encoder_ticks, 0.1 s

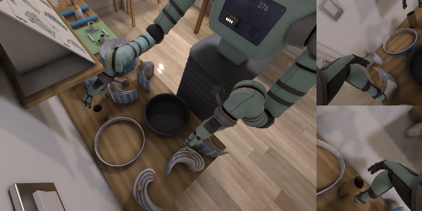R joints 39 18 -14 78 28 -72 44, 636 -194 871, 18 0 -98, 98 0 18, 72, tips 13 -3 104, 20 81 106, 5 82 105. L joints 22 13 -9 128 56 -136 71, 438 184 954, 0 0 -100, -100 0 0, 81, tips 13 10 103, 20 -89 104, 5 -90 105. Torso joints 285. Base. Camera 651 187 1424, -34 -33 -88, -78 63 6
2487,2249,1884,2935,2362,1229,2549,72,13,-3,104,20,81,106,5,82,105,2299,2191,1944,3509,2686,504,2855,81,13,10,103,20,-89,104,5,-90,105,285,0,0,2048

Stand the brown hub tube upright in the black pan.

2506,2245,1869,2870,2328,1305,2538,72,13,-4,104,20,81,106,5,82,105,2298,2190,1944,3510,2686,503,2855,81,13,10,103,20,-89,104,5,-90,105,285,0,0,2048
